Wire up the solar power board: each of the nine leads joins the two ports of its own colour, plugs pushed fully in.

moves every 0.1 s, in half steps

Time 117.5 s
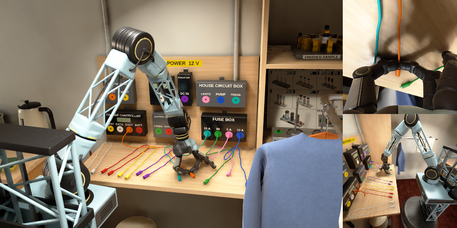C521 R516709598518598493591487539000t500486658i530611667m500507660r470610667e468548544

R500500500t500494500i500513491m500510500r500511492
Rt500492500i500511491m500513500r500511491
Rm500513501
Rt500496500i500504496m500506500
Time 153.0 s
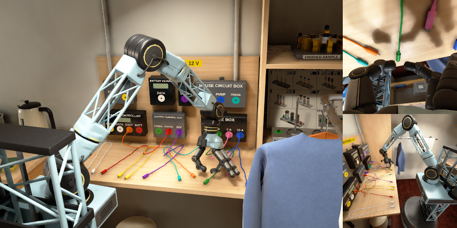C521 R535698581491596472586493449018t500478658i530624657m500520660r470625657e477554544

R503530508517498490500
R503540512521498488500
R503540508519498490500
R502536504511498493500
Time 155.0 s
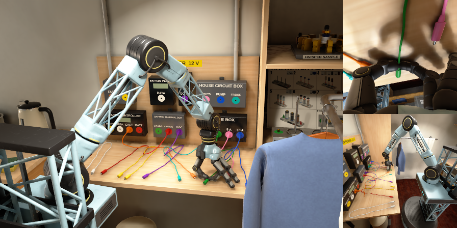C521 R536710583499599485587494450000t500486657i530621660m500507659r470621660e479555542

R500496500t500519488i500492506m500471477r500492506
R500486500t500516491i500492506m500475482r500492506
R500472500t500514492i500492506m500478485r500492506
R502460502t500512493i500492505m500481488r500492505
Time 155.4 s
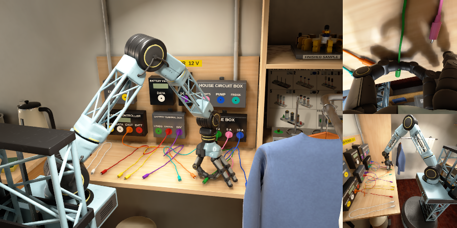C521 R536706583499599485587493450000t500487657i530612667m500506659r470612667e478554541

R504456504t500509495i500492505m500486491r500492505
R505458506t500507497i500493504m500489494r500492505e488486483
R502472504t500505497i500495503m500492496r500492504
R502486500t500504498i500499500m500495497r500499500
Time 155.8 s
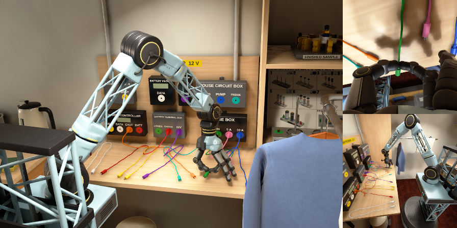C521 R537699583499599485586493450000t500486658i530604672m500507660r470602673e475551538

Ri500504497m500494497r500505497
Rt500505497i500506496m500493496r500509495
Rr500506497
R498498500t500506496m500492495
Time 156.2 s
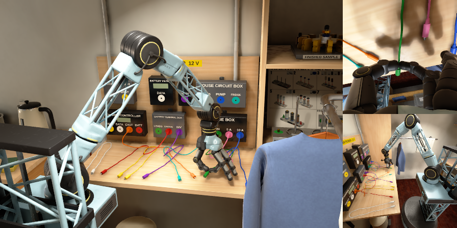C521 R537699583499599485587493450000t500486659i530609669m500507660r470609668e475551538

R494490503500492500500i500500501m500491495r500499500
R489478507500484502500t500507496i500498501m500490494r500498501
R477462514500470502500i500497502r500497502
R470454519500458504500t500508495m500489493r500497502
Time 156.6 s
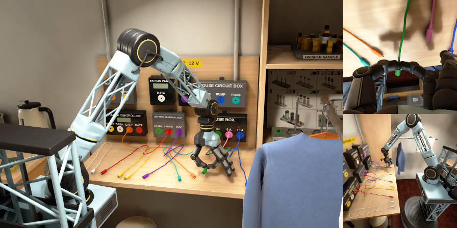C521 R534694585500599485593494464000t500486659i530607670m500507660r470608670e473549537

R460452524500446504500i500497502m500488493r500497502
R458458524498440504500t500509495i500498501m500487492
R454466527498436502500
R454474527498436502500t500510494i500501499m500486491r500501500e476482484
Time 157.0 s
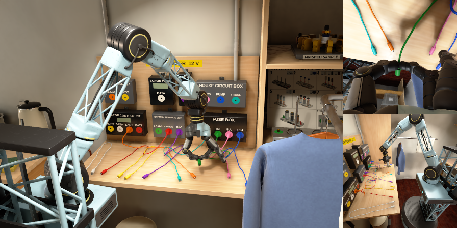C521 R525686591505599485600496505000t500486659i530605671m500507660r470605671e466543534

R453478529498436502500i500502499m500485491r500502499
R455482529498436504500t500510494i500503498m500485490
R453484531498436504500t500511494m500484490r500501499
R455486529498436502500t500511493m500483489r500501499
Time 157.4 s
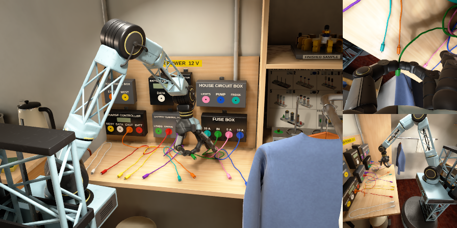C521 R516682597509599487588498548000t500486659i530607669m500507660r470607670e461540532

R455488529498436502500t500512493
R455490531498436502500m500482488
R455492531498436502500t500513492i500499501m500481487e489492489
R455492531498438500500m500480487r500499501e491492489
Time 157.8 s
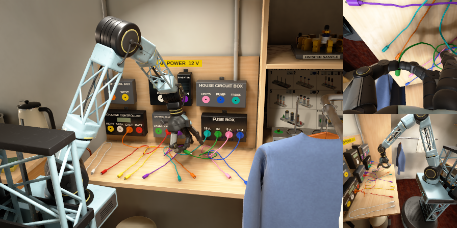C521 R507680603514599491557500582000t500486659i530608669m500507660r470608669e458538530

R455494531498438500500i500498501m500480486r500498501
R453494531500436500500t500514491i500498501m500479486
R455496533500436502500i500498501m500478485r500498501
R455496531498436500500r500498501
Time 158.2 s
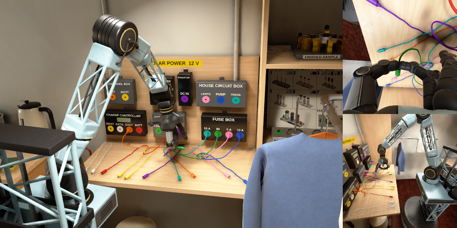C521 R498679609517598497516500599000t500487659i530606671m500507660r470606671e455537529

R457498533498436500500t500515490i500498501m500477484
R455498535498436500500m500476483r500498501e505500493
R455498535500436500500t500516490i500498501r500498501e509502493
R455500537500436500500t500516489i500498501m500475482e512504497
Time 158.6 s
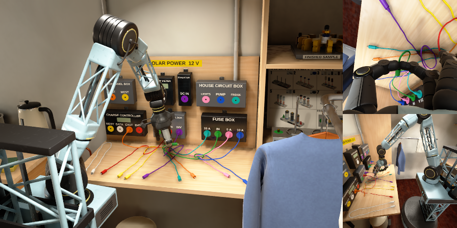C521 R490679616518598502477502597000t500487659i530604671m500507660r470604672e456537528

R456502539500436498500i500498502m500474481r500498501e514506499
R458504540500436498500t500517488i500497502r500498501
R458506540500436498500t500518488m500473480r500497502
R458506542500436498500i500497501m500473479
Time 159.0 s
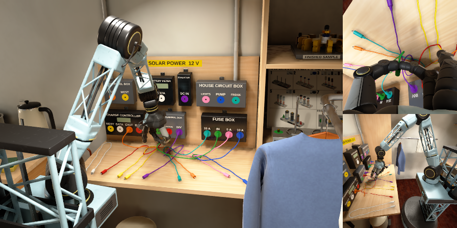C521 R480680625517598510432504574000t500487659i530601673m500507661r470601673e459538529

R459508548500436498500t500516489m500475482
R461510554500438498500t500514491i500501500m500478485r500501500
R464516564502436498500t500512493i500503498m500481488r500503498e553538527
R465520574502438498500t500510494i500505497m500485491r500505497e560548536
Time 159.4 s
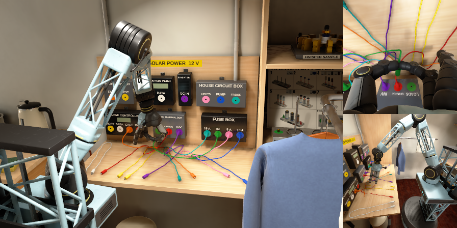C521 R473682637513598516407506537000t500487659i530602673m500507661r470602673e467543532

R478526583502450498500t500508495i500506496m500488493r500506496e559554550
R490526583502466498500t500506496i500508495m500491495r500507496e546554558
R501520564502482500500i500508496m500490494r500507496
R504512540
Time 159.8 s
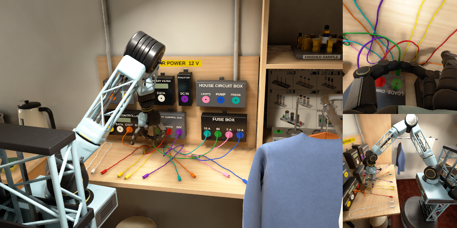C521 R471687651509598519401506516000t500486659i530611668m500507661r470610668e477554543

R504504518t500508495i500503498m500489493r500504498
R501502510m500488493r500501499
Rt500509495i500498501m500487492r500498501
Ri500494504
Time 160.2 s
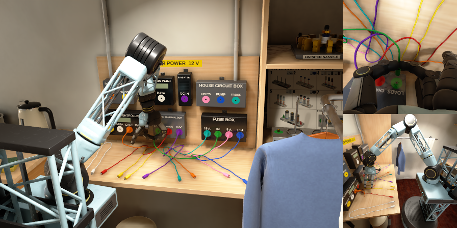C521 R471687653509598519402506516000t500486659i530611667m500507661r470611668e478556545

Rt500510494i500492505m500486491r500494504
R500500500500498498500i500492505m500485491r500492505
Ri500494504m500484490r500492505
R500500500t500511493i500494503r500494503
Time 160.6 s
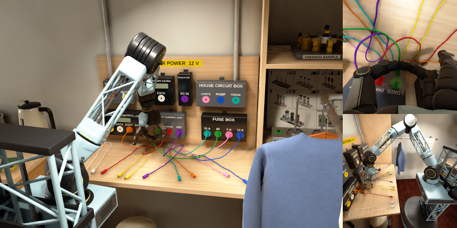C521 R471687654510598519401507515000t500486659i530603673m500507661r470603673e478555545

Rm500483489r500495502
Rr500496502
Ri500496502r500495502
R501496506502502500500i500496502
R504490516506502501500r500496502
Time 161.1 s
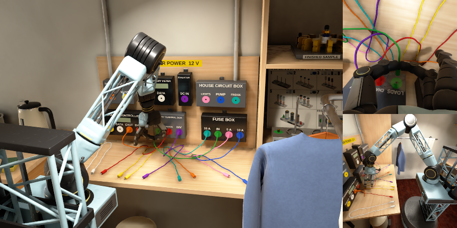C521 R471687654510597520402507516000t500486659i530597675m500507661r470597675e477555545

R504488524
R505492526504500500500
R502496524
R504500520
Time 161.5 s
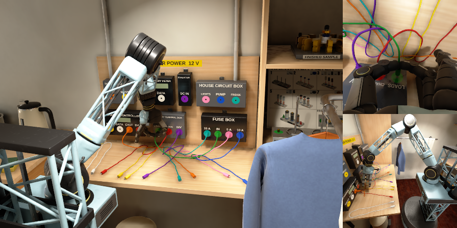C521 R472686659510597522402507516000t500486659i530595676m500507661r470595676e478556546

R506500516
R506500516
R501500510
R501500506t500512492m500482488
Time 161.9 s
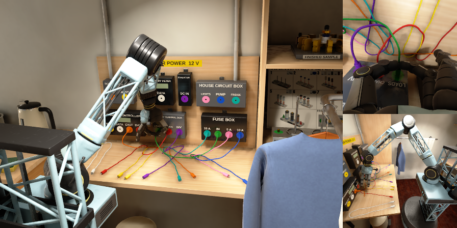C521 R473686661510597522402507516000t500486659i530595676m500507661r470595676e478558548

Rt500514491m500479485
Rt500516489m500476482
Rt500518488m500473480
Rr500501499
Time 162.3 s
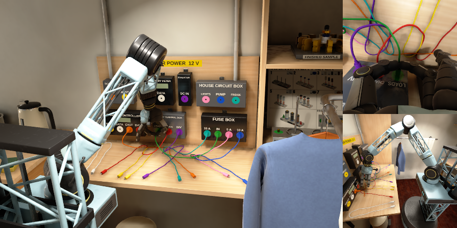C521 R473686661510597522402507516000t500487659i530595676m500507661r470595676e478558548

Rt500518487i500501499m500472479r500502499
Rt500519487i500502499m500472478r500503499
Rm500471478
R501498506t500519486m500470477
R501498512t500520486m500470476
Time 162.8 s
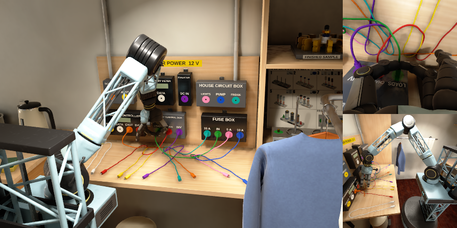C521 R473686661510597522402507516000t500487659i530597675m500507661r470598675e478558548

R500500516
R502500520t500521485i500499500m500469475r500499500
R502498520
R504496516
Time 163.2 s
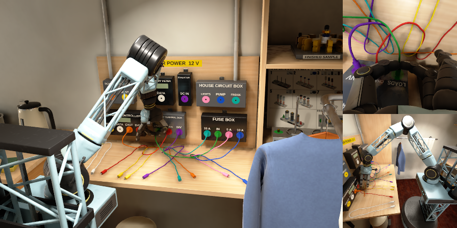C521 R473686663510597522402507516000t500487659i530596675m500507661r470597676e478559550

R504496518t500518487m500471478r500499500
R504496520t500516489i500502500m500474481r500501499
Rt500514490i500504499m500477484r500503498
Rt500512492i500505497m500480487r500506497
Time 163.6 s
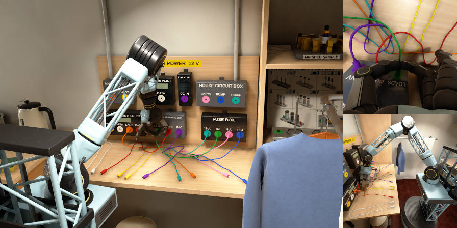C521 R473686663510597522402507517000t500487659i530598675m500507661r470597675e478559550

Rt500510494i500506496m500483490r500508496
Rt500507495i500508495m500487492r500509496
Rt500505497i500509495m500491495r500509495
Ri500509495m500490495r500508495
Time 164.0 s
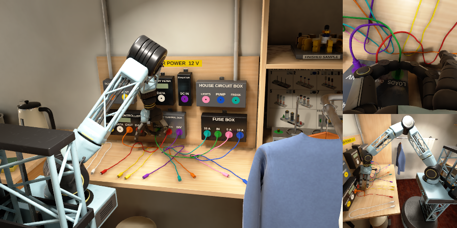C521 R473686663510597522402507517000t500487659i530606670m500508661r470607670e478559550

R501498514t500505497i500507496m500492496r500506496
R499498506t500499498i500509494m500499497r500509494
R498498500t500494499i500512491m500508498r500512491
R498498498t500492500i500512491m500511499r500512491
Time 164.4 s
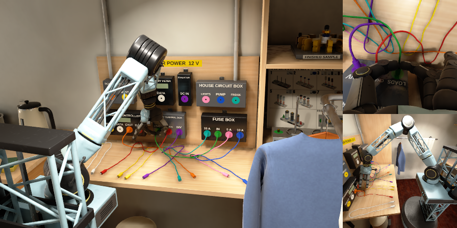C521 R473686663510597523402507516001t500485658i530617663m500509660r470617663e478558550

R499494492t500492500m500512500
R499486486t500495500m500506501
R496476476t500498499e497484472
R491468467
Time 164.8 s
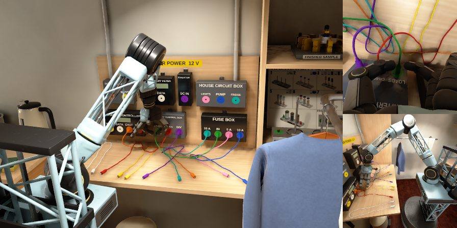C521 R473683661510597523402507516018t500478658i530623658m500520660r470623658e477556547

R483458451500508502500i500502498r500502498
R473448434500522502500
R463450429502540502500
R457462438502558502500
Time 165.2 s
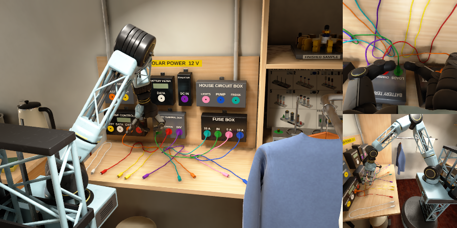C521 R468674649513597522405506530018t500478658i530623659m500520660r470623659e467545536

R459476452502568502500e410448489
R460486464500572502500
R463492470500572502500
R463496476502572502500r500503497
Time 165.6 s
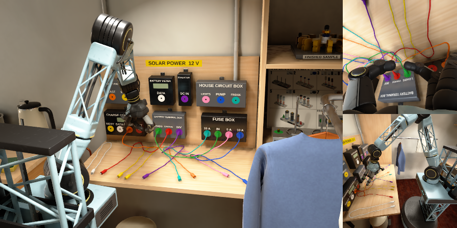C521 R460670641521596516430503571018t500478658i530623659m500520660r470623659e450536536

R466498479502572500500
R464502482502572500500
R464504484500572500500e473502527
R464504484502572500500e481504526
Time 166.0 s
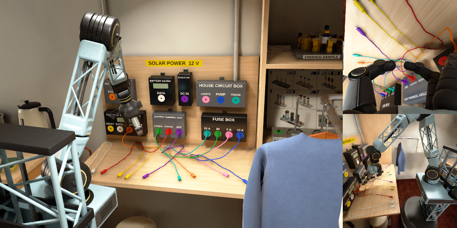C521 R453670637526596506473501596018t500478658i530623659m500520660r470622659e441534540

R468506483502572500500
R468506485502572498500
R466508485500572498500
R466510485500572498500
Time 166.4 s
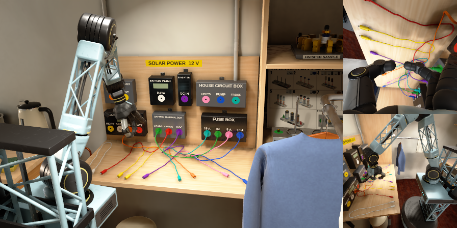C521 R446672633527596494524500597018t500478658i530623659m500520660r470622659e437535546

R466512485502572498500
R467512487502572498500
R464512486500572498500e496510524
R466514483500572498500e500512524
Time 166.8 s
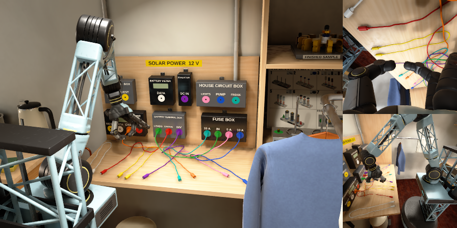C521 R439674630522596482568498573018t500478658i530623659m500520660r470622659e435537552

R466516485500572498500
R464516484500570498500
R464520484500570498500
R464522482500572498500
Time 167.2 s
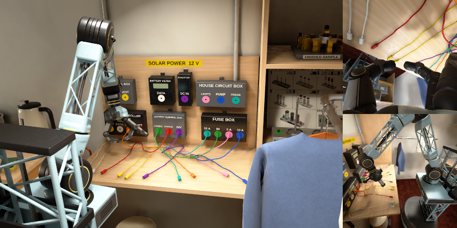C521 R432677627512596474595497532018t500478658i530623659m500520660r470622659e433539556

R462524480500572498500
R459526476498572496500e499504510
R457534472498572496500
R454542466498572498500
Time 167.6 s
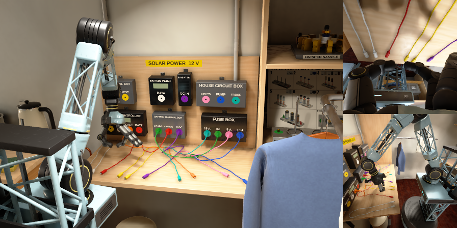C521 R423683622500595470598494481018t500478658i530623659m500520660r470622659e432539558

R452550461498564498500
R453556455498550498500
R464552459498530498500
R477538470500514500500
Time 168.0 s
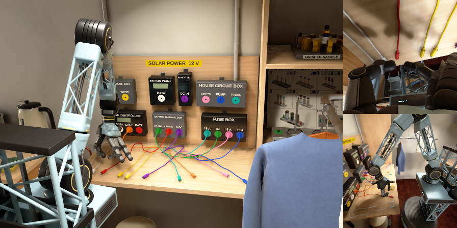C521 R414694614490595470585492448018t500478658i530623659m500520660r470622659e430540560

R488520483
R495510490
R498504496
hold
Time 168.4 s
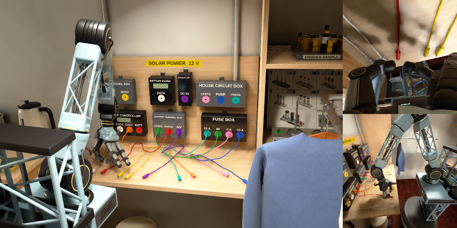C521 R412697612490595470584493446018t500478658i530623659m500520660r470622659e430541561

hold
hold
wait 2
R502510504504498498500
R505520506510496495500
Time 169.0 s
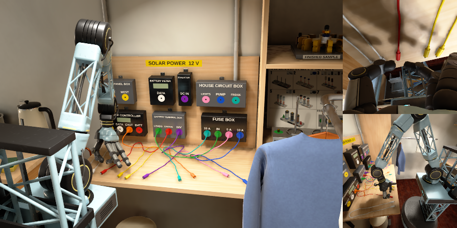C521 R412698612491595472585493447018t500478658i530623659m500520660r470622659e430541561

R507534509515494490500
R507540513519492488500
R505542512517492490500
R501538506514496495500e495508515
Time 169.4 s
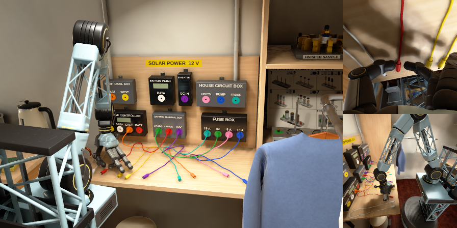C521 R414706614498598482587493451018t500478658i530623659m500520660r470622659e427541564

R502530502508498497500
R500522500
R500514498
hold
